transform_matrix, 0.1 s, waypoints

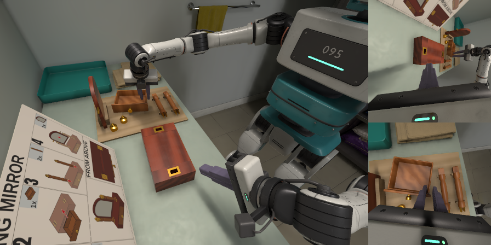R 533 -477 882, -16 -34 -93, -91 42 0, 20. L 564 12 958, 7 -78 -62, 5 -61 79, 0. Base. Camera 762 167 1367, -42 -58 -70, -84 55 6
right matrix: -0.392 -0.906 -0.159 0.533 -0.840 0.424 -0.338 -0.477 0.374 0.001 -0.927 0.882; gripper: 0.020
left matrix: 0.996 0.053 0.065 0.564 0.084 -0.614 -0.785 0.012 -0.001 0.787 -0.617 0.958; gripper: 0.000
base: 0.000 0.000 0.000

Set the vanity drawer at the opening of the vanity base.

right matrix: -0.397 -0.904 -0.162 0.530 -0.838 0.428 -0.337 -0.485 0.374 0.002 -0.927 0.868
left matrix: 0.997 0.050 0.066 0.565 0.083 -0.614 -0.785 0.012 0.002 0.788 -0.616 0.958
